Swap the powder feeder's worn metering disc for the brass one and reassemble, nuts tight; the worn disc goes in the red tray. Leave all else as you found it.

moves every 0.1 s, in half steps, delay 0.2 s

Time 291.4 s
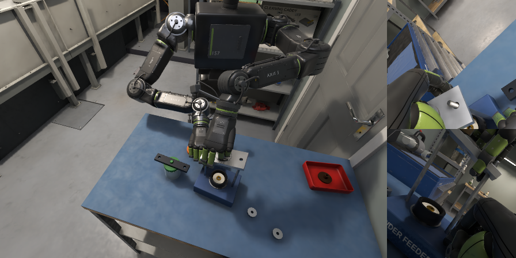C548 R511646338504583444490444417000t521544580i517549625m506543574r490540566l477539560e441625418 L515617329507600496538501593041t514484624i523424625m506432623r490457556l478458551e590568388

Ri502490496 Lt502505500i500492500m500485502r500502506l501502506
Ri502490496 Lt501502501i500501500m500494502r500501504l501501504
Lt501499501
Lm500502500r500500502l501502503
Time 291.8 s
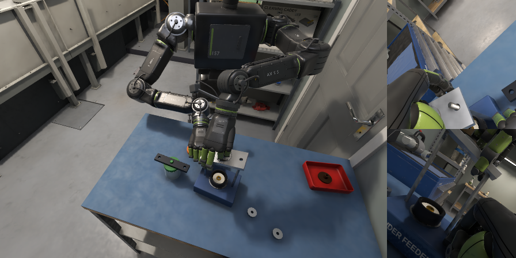C548 R511646338505583444490444417000t521544580i517547624m506543574r490540566l477539560e442625418 L515617329507600497538501593059t514490624i523414625m506418624r490459559l478459553e590567388

L502500499r500500503
L500496497t500499500r500500503
L500494497500502500500r500500504l500500501
L499494498l500499501
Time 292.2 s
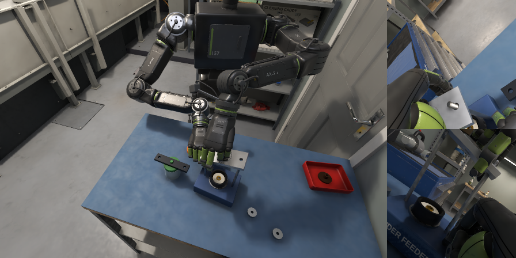C548 R511646338504583444490444417000t521544580i518547624m506543574r490540566l477539560e441625418 L515617329507600497538500593056t515489625i523418625m506418625r490460563l479462558e589567388

hold
Ri500491496 L502500499
hold
Ri501492496 L503500500r500500499
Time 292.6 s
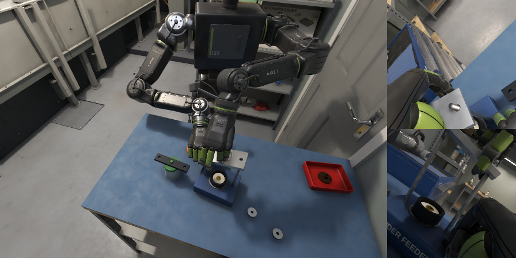C548 R511646338504583444490444417000t521544580i518547624m506543574r490540566l477539560e441625418 L515616329507600497539500592056t515488625i523418626m506418625r490460567l479461559e589567388

Ri501492496 L503500505
Ri500493497 L505500507
Ri500493497 L505500507
Ri499494497 L505500507
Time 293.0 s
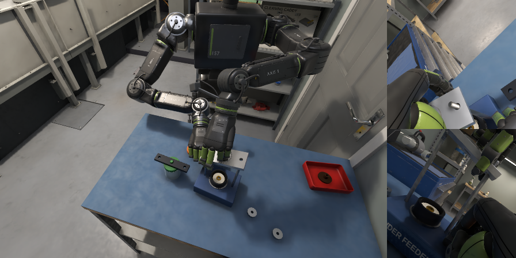C548 R511646338505583444490444417000t521544580i517549625m506543574r490540566l477539560e442625418 L515616329507600497539500592056t515488625i523418626m506418625r490459566l479461559e590567388

Ri499493497 L500500497
Ri499493497 Li500505500
Ri501489496 Li500506500
Ri501488496
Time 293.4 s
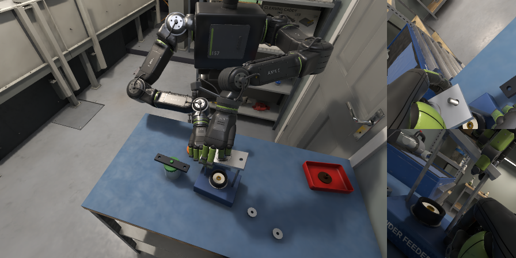C548 R512646339505583444490444417000t521544580i517551625m506543574r490540566l477539560e442625418 L516616330507600497539500592058t515488625i524414625m506417625r490460566l479461559e591567388

Li500506500
Ri501489496
Ri502489495
Li500505499
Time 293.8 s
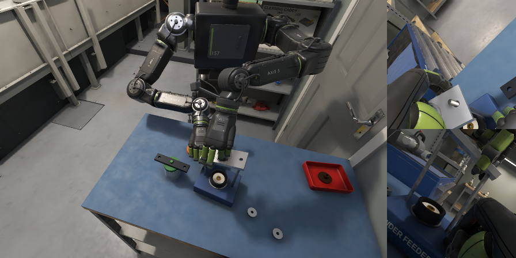C548 R512646339505583444490444417000t521544580i517549625m506543574r490540566l477539560e442625418 L516616330507600497539500592057t515488625i524416626m506417625r490460566l479461559e591567388

Ri502489495 Li500505499
Li500506499
Ri502487495
Li499505500
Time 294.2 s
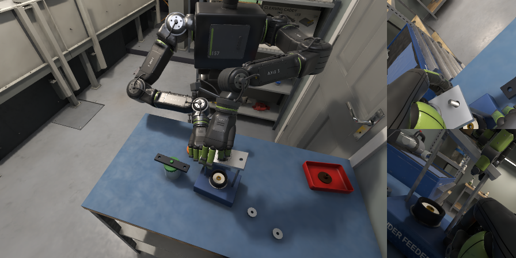C548 R511646338505582444490444418000t521544580i517549625m506543574r490540566l477539560e442625418 L516616330507600497539500592056t515488625i524417625m506417625r490460566l479461559e591567388

L501498502500500500500i499505500
Ri502488495
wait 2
Li499506500
hold
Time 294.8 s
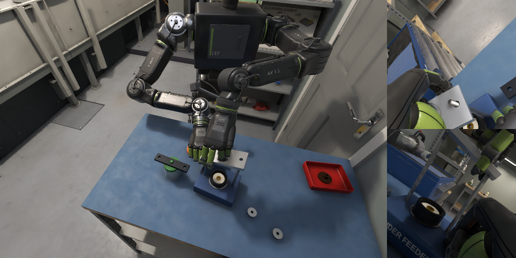C548 R511646338505583444490444417000t521544580i517548625m506543574r490540566l477539560e442625418 L516616330507600497538500592056t515488625i524417625m506417625r490460566l479461559e591567388

hold
hold
Li500507500
hold
hold
Li499507500
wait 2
R496540505 Li499507500
R497530507
R498518511
R498508514
R499496516i503486494 Li500505500
R503486518 L502496506
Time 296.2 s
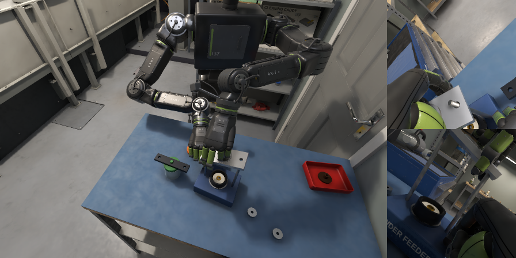C548 R511646339504584445490446417000t521544580i517549625m506543574r490540566l477539560e442625418 L516617329507600497538500592055t515488625i523420626m506417625r490460566l479461559e591567388

R504480517 Li500502500
R504482509
Ri499504502 Li500502499
Ri499506503
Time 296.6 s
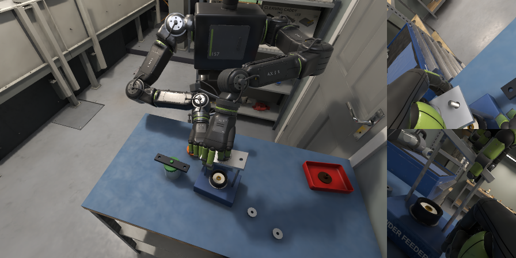C548 R511643341504585447490447416000t521544580i519537620m506543574r490540566l477539560e441624418 L516617329508600497538500592055t515488625i523420626m506417625r490460566l479461559e591567388

Li500502499
Ri499504502 Li500502500
Ri499504502 Li500501500
hold
hold
